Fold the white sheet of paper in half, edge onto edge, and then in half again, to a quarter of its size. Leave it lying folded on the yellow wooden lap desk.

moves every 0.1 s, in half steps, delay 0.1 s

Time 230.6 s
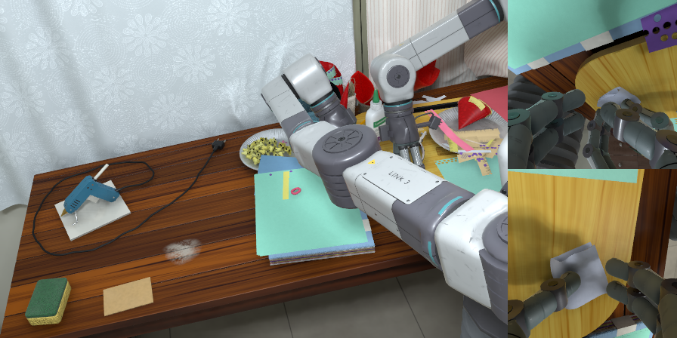C539 R558714497507592463517462409023t500480645i512520646m488520647e640632545 L537704499545581462549513586014t500516646i512485646m488485646e523644429

R500496502482500496500i500501500
R500496502480500496500t500496501
R500498502488500498500e496502500
hold
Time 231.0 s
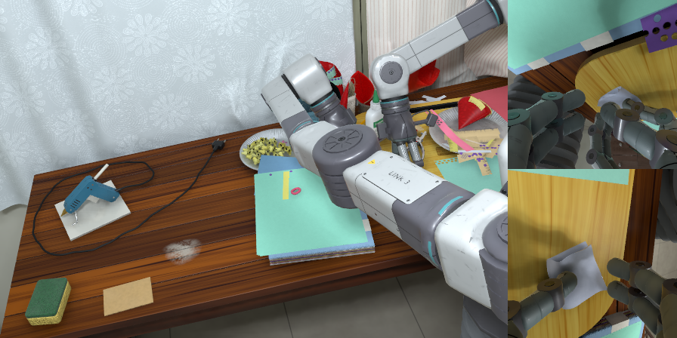C539 R558714497509587452516451414027t500477645i512521647m488521647e641634545 L537704500545581462549513586014t500516646i512485646m488485646e523644429

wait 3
R502500498
R502502496
hold
hold
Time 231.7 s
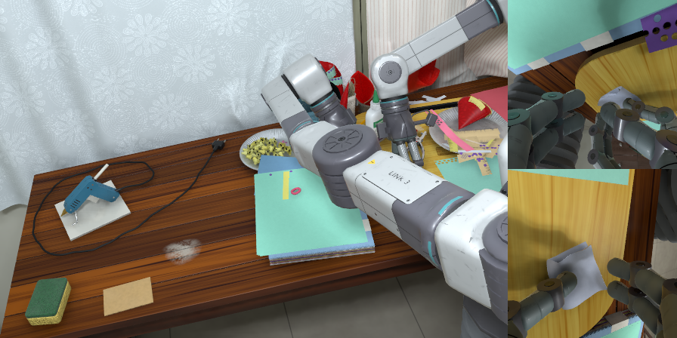C539 R558714497509587451516450415027t500477645i512521647m488521647e641634545 L537704500545581462549513586014t500516646i512485646m488485646e523644429

R500500498
hold
hold
R502500498
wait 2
R500496498
R500494498504502500500
R500492498508502500500t500496501
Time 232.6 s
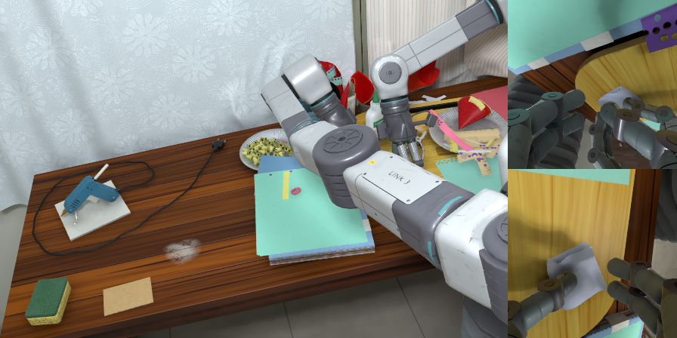C539 R558714497509587451516450415027t500477645i512521647m488521647e641634545 L537704500545581462549513586014t500516646i512485646m488485646e523644429

R500490496512500502500
R502486494520496504500t500499501
R502484494526492505500t500502500
R504480496528488505500t500503499
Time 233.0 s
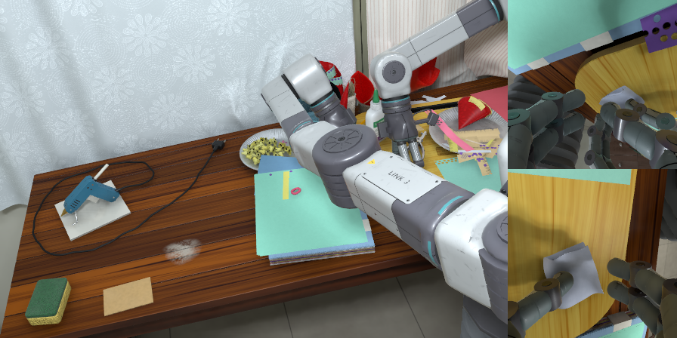C539 R558713497508591460517459410030t500474646i512521647m488521647e641632545 L537704500545581462549513586014t500516646i512485646m488485646e523644429

R504478498530486507500t500503499
R504478500532486509500
R504478500532486509500
R506482500530486509500
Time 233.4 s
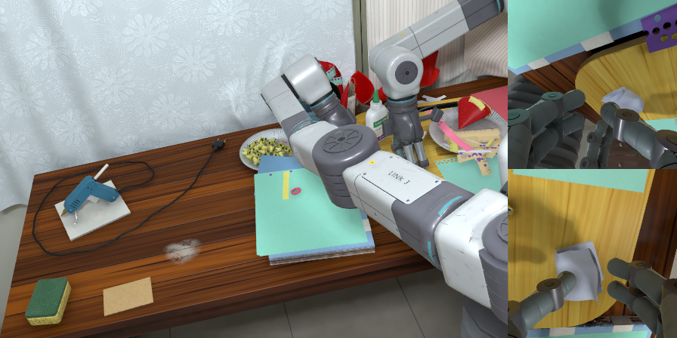C539 R559709498505598481528481406027t500477646i512521647m488521647e639627545 L537704500545581462549513586014t500516646i512485646m488485646e523644429

R506486500526488507500
R504492498516492504500
hold
R502498498
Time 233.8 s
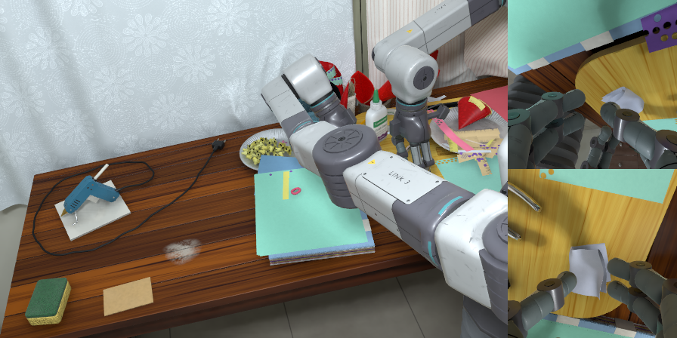C539 R560707499500600500536500407027t500477646i512521647m488521647e637624545 L537704499545581462549513586014t500516646i512485646m488485646e523644429

hold
R504496498502500502500
R512494502508504504500t500504499i500497499m500497499
R520492510516506506500t500502500i500498500m500498500
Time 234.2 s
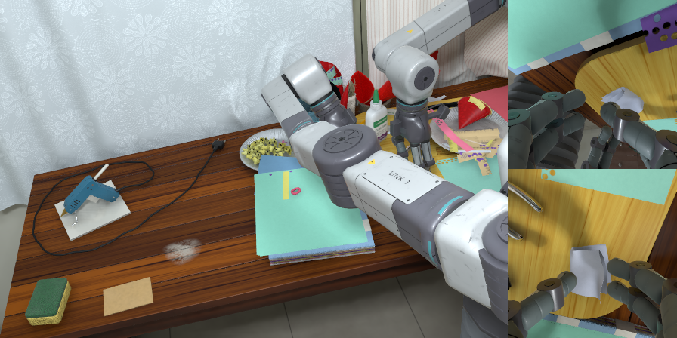C539 R560707499500600500537500407027t500477646i512521647m488521647e638624545 L537704500545581462549513586014t500516646i512485646m488485646e523644429

R514492510522504508500t500501500i500499500m500499500e502486500
R502494506522502508500t500504499i500497500m500497500
R496500504520500508500t500504500i500496500m500496500
R496504506518500506500t500504500i500496500m500495500
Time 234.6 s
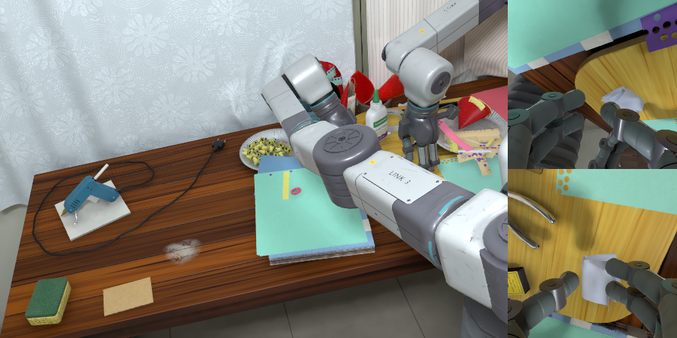C539 R562706501495599514533515407022t500480645i512519646m488519646e639622545 L537704500545581462549513586014t500516646i512485646m488485646e523644429

R498506506516500506500t500503500i500496500m500496500
R498506504514500506500t500499500i500501500m500500501
R498508502510500504500t500503499i500498499m500498499
R500510498506500502500t500501500i500498500m500498500
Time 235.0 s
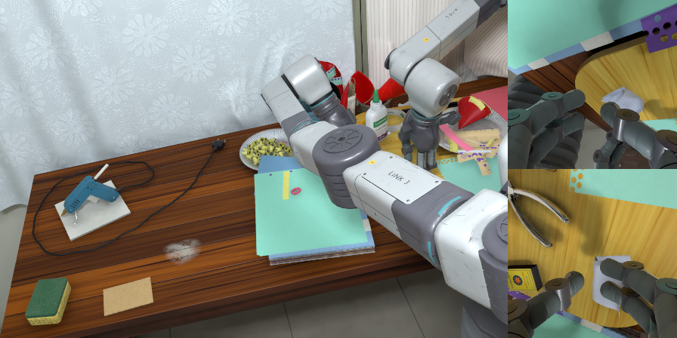C539 R562707503490596526532528410014t500484645i512515646m488515647e635622545 L537704500545581462549513586014t500516646i512485646m488485646e523644429

R502512494i500499500
R504514490t500503499i500498499m500496499
R504516488t500501501i500499501m500499500
R506516486t500501500i500500501m500499500
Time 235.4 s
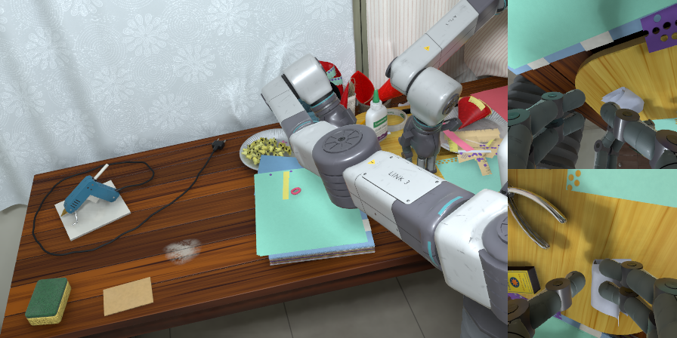C539 R562711503490595528532530410011t500485645i512514646m488512646e633623545 L537704500545581462549513586014t500516646i512485646m488485646e523644429

R506514486t500503499i500497499m500497499
R504512488t500501500i500499500m500500501
R502510490t500500501m500501501
R502506494498500498500
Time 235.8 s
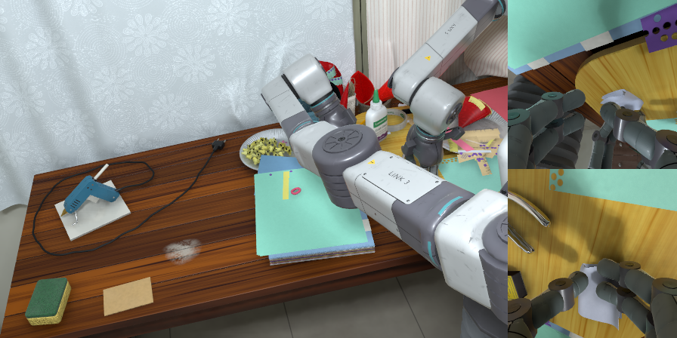C539 R563714501490595529532530410006t500488644i512512646m488510646e631625545 L537704500545581462549513586014t500516646i512485646m488485646e523644429

Rm500501500
R500500498
R500498498
hold
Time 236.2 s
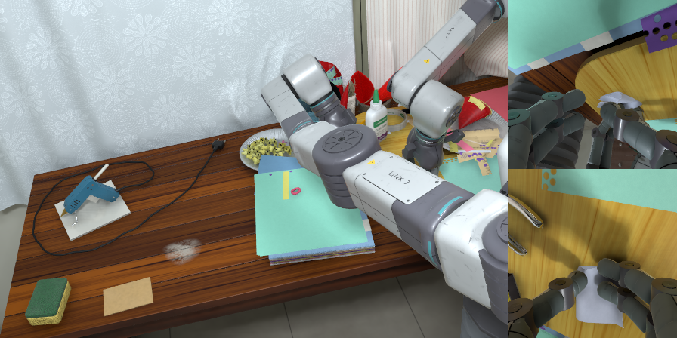C539 R563716500490596528533529410008t500487646i512513646m488512647e631626545 L537704500545581462549513586014t500516646i512485646m488485646e523644429

hold
R500498498492500498500
R500500500484500494500
R500502504480500492500e522498502
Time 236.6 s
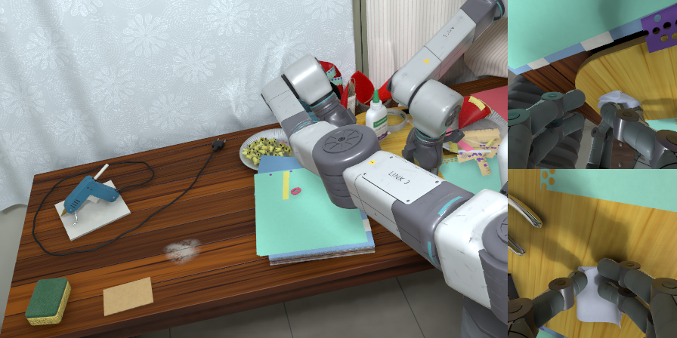C539 R563716500491596525533527409008t500487646i512513646m488512647e632626545 L537704499545581462549513586014t500516646i512485646m488485646e523644429

R498502504476500492500
R498500504474500491500
R498500502476500490500m500501500
R500500502480500492500
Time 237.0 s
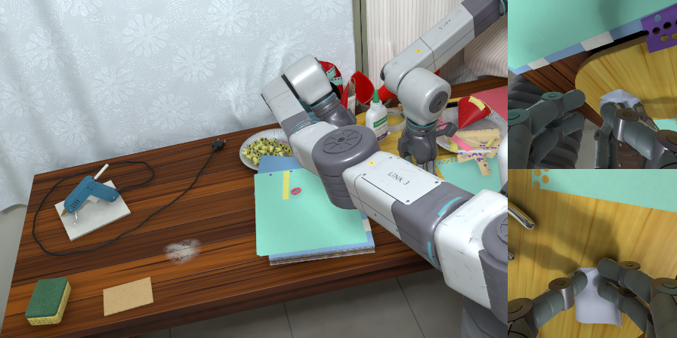C539 R562717501497600508534509406008t500487646i512513646m488512647e637626545 L537704500545581462549513586014t500516646i512485646m488485646e523644429

R500500500486500496500t500499500
R500498498492500498500
hold
hold
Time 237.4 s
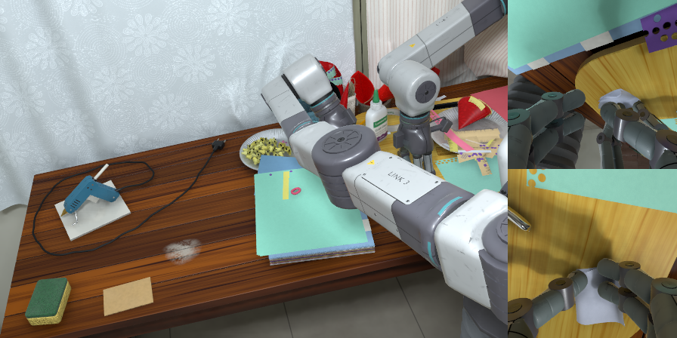C539 R562717501501600497534497406009t500487645i512513646m488512646e640627545 L537704500545581462549513586014t500516646i512485646m488485646e523644429

hold
R502502498
hold
R502504498
hold
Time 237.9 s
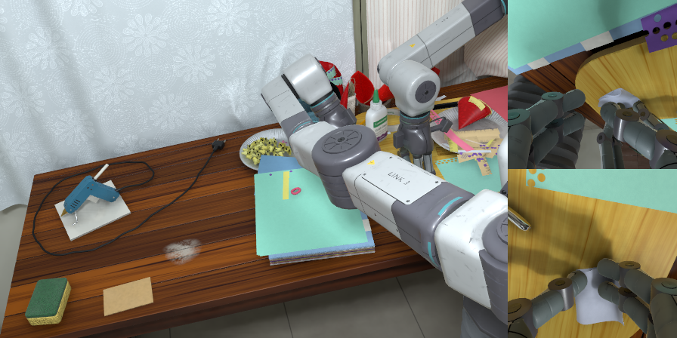C539 R562717501501600497534497406009t500487645i512513646m488512646e640627545 L537704499545581462549513586014t500516646i512485646m488485646e523644429

hold
R502506496
hold
hold
Rt500498501
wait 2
R500494498504500500500t500498502
R502488496508500502500
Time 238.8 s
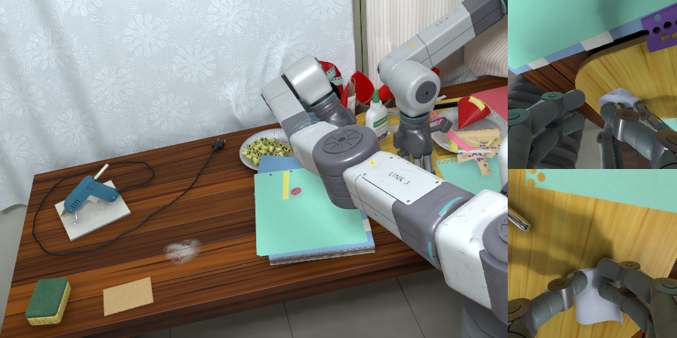C539 R562717501501600497534497406009t500487645i512513646m488512646e640627545 L537704499545581462549513586014t500516646i512485646m488485646e523644429

R500484496510500504500m500500501
R500480498512500504500t500501499
R500476500516500506500
R498474502520500508500m500500499
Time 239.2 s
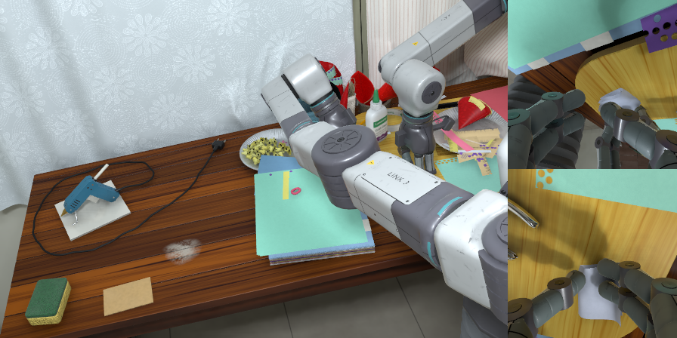C539 R562714501498600506534506406010t500485646i512513646m488513647e639626545 L537704500545581462549513586014t500516646i512485646m488485646e523644429

R494472502522500508500
R490470500522500508500
R482472494520500508500
R476478490518500506500
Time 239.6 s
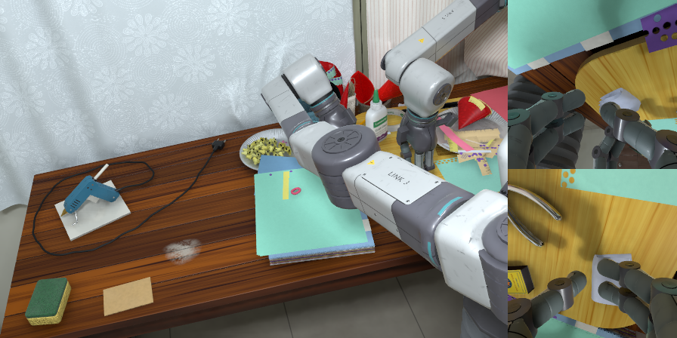C539 R560708502492597521533523408009t500486645i512513646m488513646e636623545 L537704500545581462549513586014t500516646i512485646m488485646e523644429

R470486489512500504500
R472492489506500502500
R478496490
R488498492
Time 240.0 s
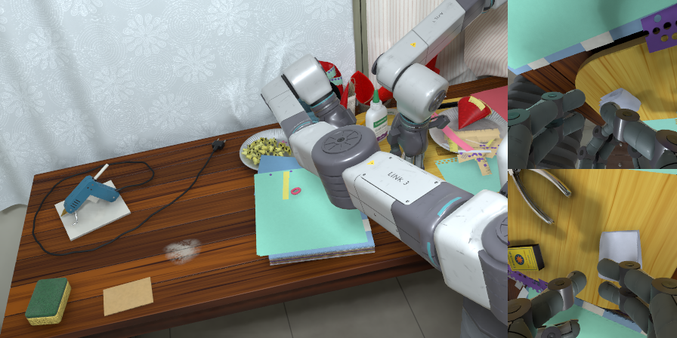C539 R554706501490595529532530410009t500486645i512513646m488513646e627622545 L537704499545581462549513586014t500516646i512485646m488485646e523644429

R494498494
hold
hold
hold
R502498500490494494500t500497500i500503500m500503500e516498504
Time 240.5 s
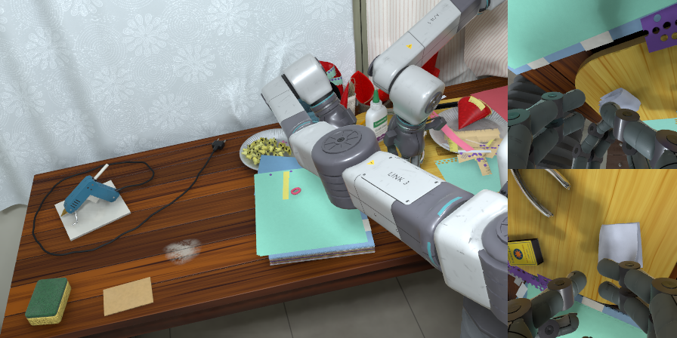C539 R553706500490595529532530410009t500486645i512513646m488513646e624622544 L537704500545581462549513586014t500516646i512485646m488485646e523644429

R502498502476488490500
R500500502470486489500t500495500i500505500m500505500
R500504500472486487500t500498500i500503500m500503500
R500508498476488488500t500497500i500503500m500503500
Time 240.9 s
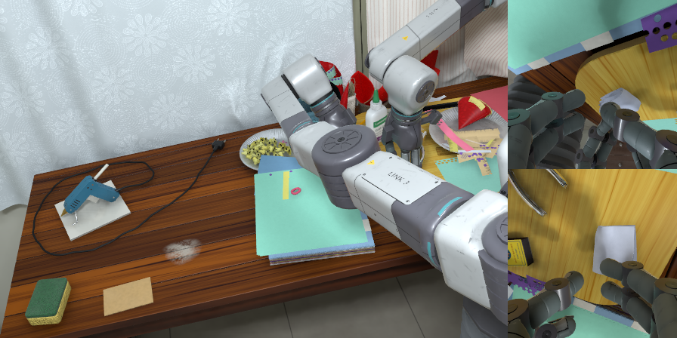C539 R553707500494599514540516410016t500483645i512516646m488516646e630623545 L537704500545581462549513586014t500516646i512485646m488485646e523644429

R502512496482490492500i500502500
R504514492488494494500
R506516490494498496500
R506520490
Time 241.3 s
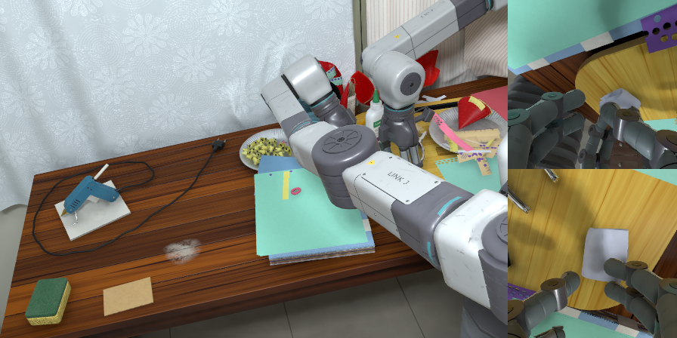C539 R554709500500600500547500412021t500480645i512518647m488518646e631625545 L537704500545581462549513586014t500516646i512485646m488485646e523644429

R506522488
R504518488
R504514490
R502512492e492500500
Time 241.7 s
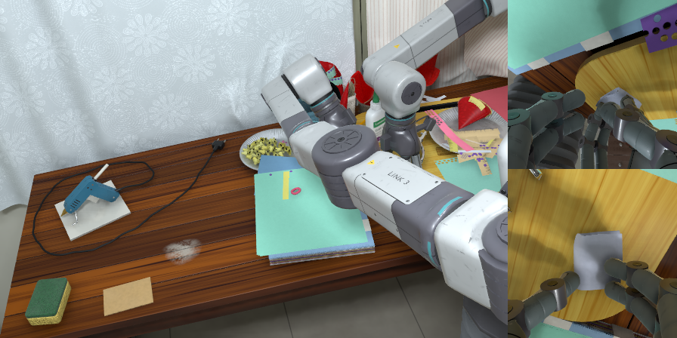C539 R555714498501600499547499412021t500480645i512519647m488518646e630627545 L537704500545581462549513586014t500516646i512485646m488485646e523644429

R502508496
R500504498
hold
hold
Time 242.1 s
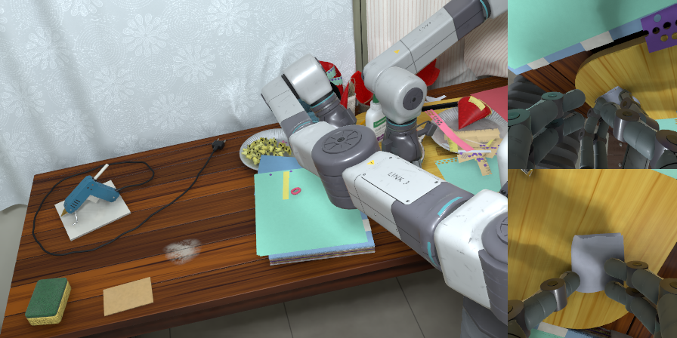C539 R555717497501600499547499412021t500480645i512519647m488519646e629627545 L537704500545581462549513586014t500516646i512485646m488485646e523644429

hold
R502500496
R502502496
R500504498
R500506498
Rm500501501
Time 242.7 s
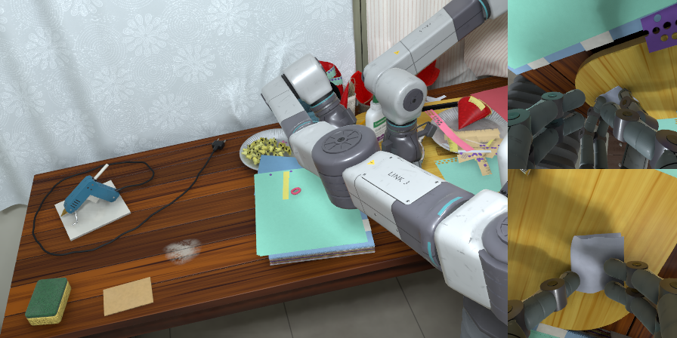C539 R555717497501600499547499412021t500480645i512518646m488518646e629628545 L537704499545581462549513586014t500516646i512485646m488485646e523644429

Ri500501501
Rt500499501
hold
Rm500502501
Ri500502501
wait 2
R500498498
R502496498t500498501
R502492496
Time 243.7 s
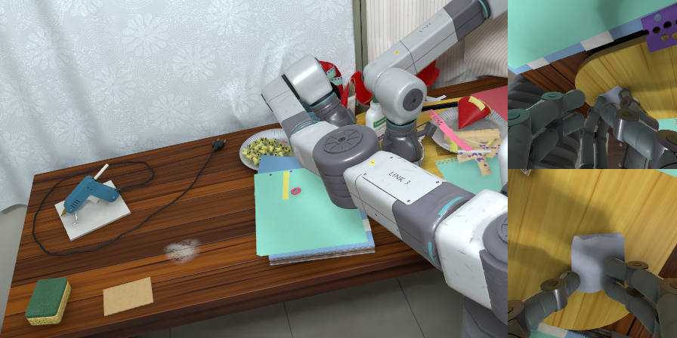C539 R555717497501600499547499412022t500480646i512519647m488519647e629628545 L537704499545581462549513586014t500516646i512485646m488485646e523644429

R502484496
R504476500t500501499
R506468502i500499499m500499499
R508464504
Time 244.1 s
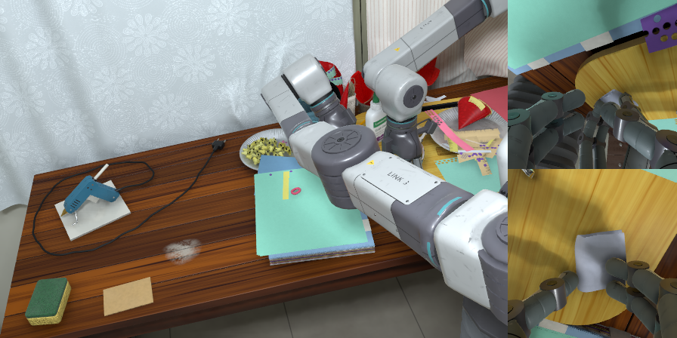C539 R555714497501600499547499412024t500479646i512520647m488520647e630627545 L537704500545581462549513586014t500516646i512485646m488485646e523644429

R512462504
R516468504
R516476504
R510488500
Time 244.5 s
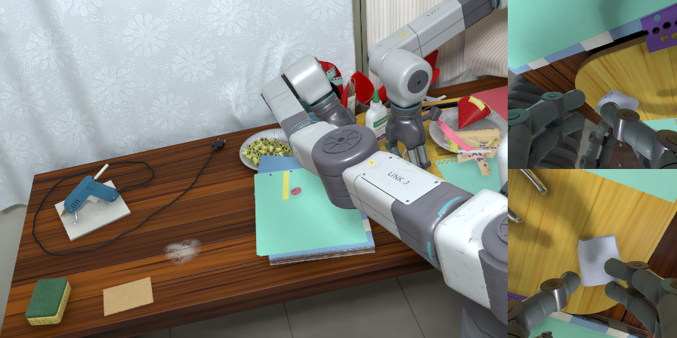C539 R558707499501600499547499412021t500480645i512519646m488519646e635625545 L537704500545581462549513586014t500516646i512485646m488485646e523644429

hold
hold
R498486500
R496472502
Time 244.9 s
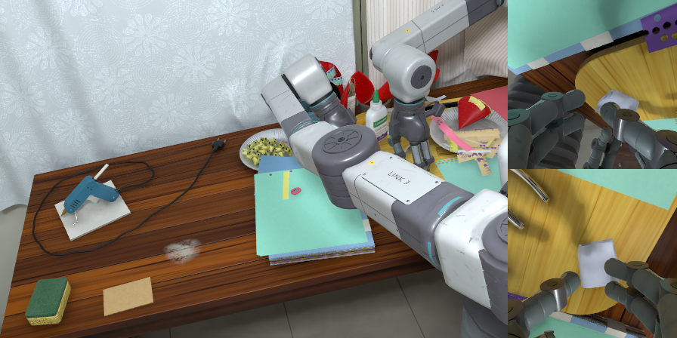C539 R559706499501600499547499412021t500480645i512519646m488519646e637624545 L537704500545581462549513586014t500516646i512485646m488485646e523644429

R494460502
R492456502
R492460502
R492468502
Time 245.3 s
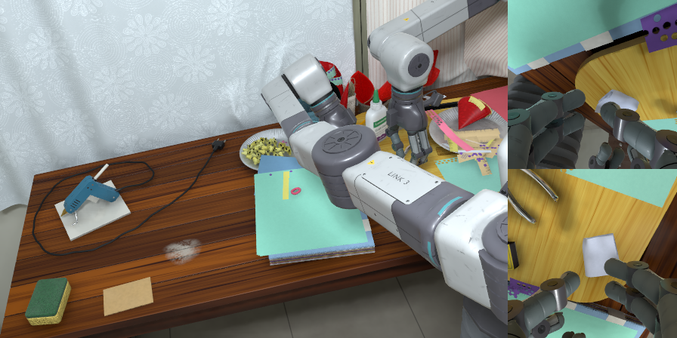C539 R558699500501600499547499412021t500480645i512519646m488519646e637622545 L537704500545581462549513586014t500516646i512485646m488485646e523644429

Re496490500
R500492500
hold
hold
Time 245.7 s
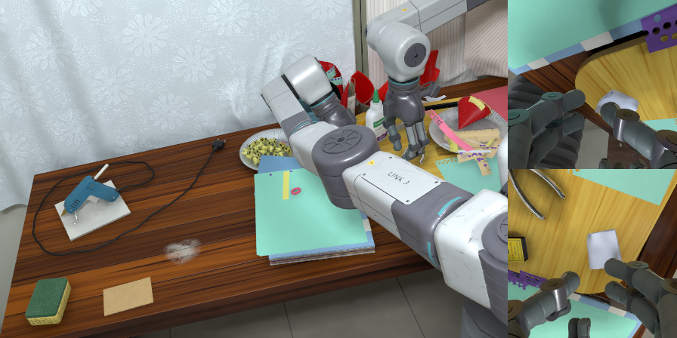C539 R556695501501600499547499412021t500480645i512519646m488519646e637620545 L537704500545581462549513586014t500516646i512485646m488485646e523644429

R498512494490514496500 L496484486t500502500i500497500m500497500
R494528492480524492500t500503499i500498500m500498500 L490470474t500503500
R494538490476516488500t500502500i500499500m500499500 L483458462t500507500i500493500m500493500
R498540490472504489500t500502500 L479448456t500503500i500497500m500497500
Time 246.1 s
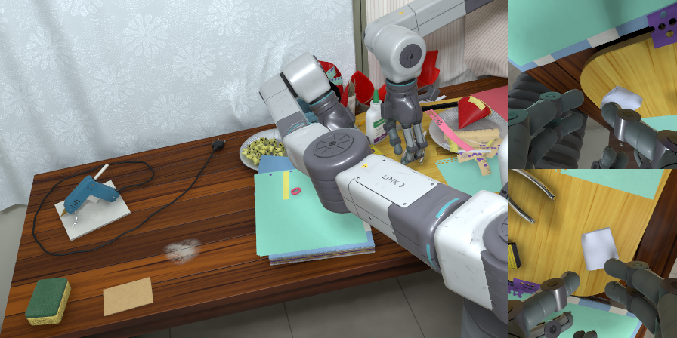C539 R556698500503600491539491408021t500481645i512518646m488518646e637622545 L536701497545581462549513586017t500518646i512484646m488484646e518644426

R500542490470496489500t500504499i500497499m500497499 L477440452t500506500i500493500m500493500
R502542490472496489500t500500501i500499500m500500501 L477440450t500502500i500497500m500497500e447472459
R502538492474498489500t500503499i500497499m500498499 L477442452t500507500i500492500m500493500e451458463
R502532494474498491500t500499500i500501500m500501500 L477446454t500503500i500498500m500498500e457452467
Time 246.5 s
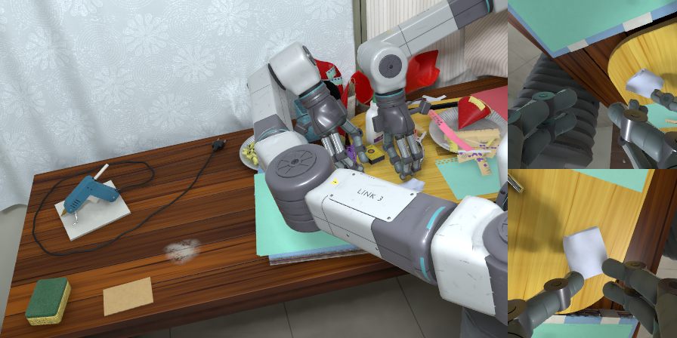C539 R556708498513595470537468413015t500484645i512516646m488517646e634629545 L531690488545581463549513586029t500523646i512477646m488477646e504641415

R502524498482500494500t500499501i500500501m500500501 L483456464t500507500i500493500m500493500e472460475
R502516498490500496500t500498501m500500501 L488466474t500502500i500498500m500497500e482468484
R502510498 L492476482t500507500i500493500m500493500e492480492
R502508498 L496486486t500506500i500494500m500494500
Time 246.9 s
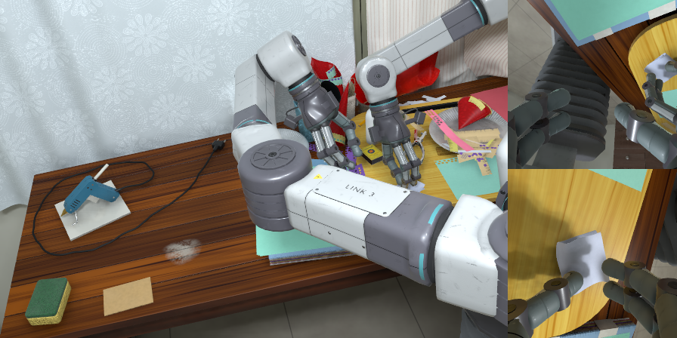C539 R556714497518589457535454419017t500483645i512517647m488517647e633634545 L527680481545581462549513586041t500529646i512472646m488472646e496631408

R500504498 L498492492
hold
R500500498
Rt500498501
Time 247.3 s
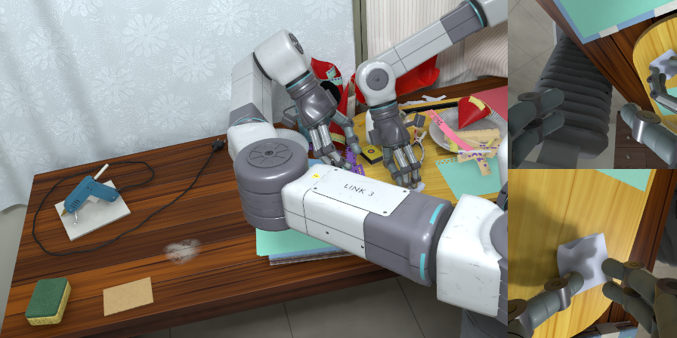C539 R556715497518588457535453419016t500484645i512516647m488516647e632634545 L526679479545581462549513586052t500535646i512466646m488466646e495630407

hold
Rt500497501
hold
Rt500497501
hold
Rt500496501
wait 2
R502498494510500504500t500494501i500502500m500502500 L500498498
R504498490520498510500t500493501i500503500m500503500
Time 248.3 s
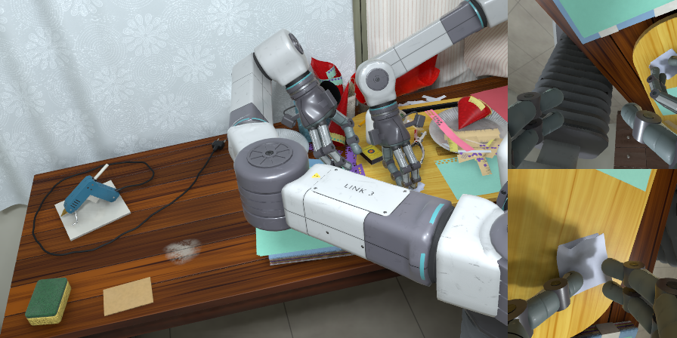C539 R556715497518589458535454418016t500483645i512516647m488516647e632634545 L526679480545581462549513586052t500535646i512466646m488466646e495630407

R506498488528498511500t500493501
R506500490530498511500t500494501
R506502490530498513500t500495501
R506502492530498513500e490480500
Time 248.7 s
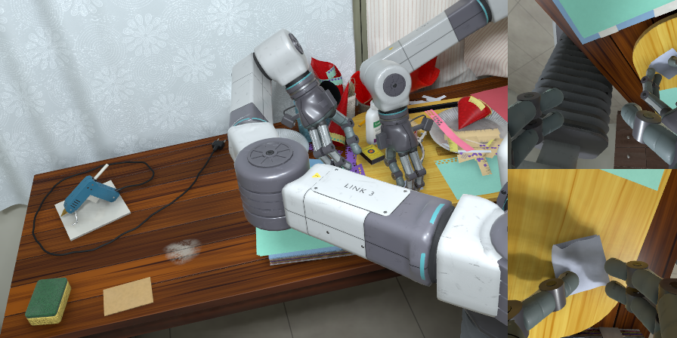C539 R557716495510597477539475412023t500479645i512519647m488519647e633631545 L526679480545581462549513586052t500535646i512466646m488466646e495631407

R504502492528498511500 L502496498
R504502492524498512500t500498501
R504502492520498510500t500499500i500499500m500499500
R502500494516498508500t500505499i500496499m500496499
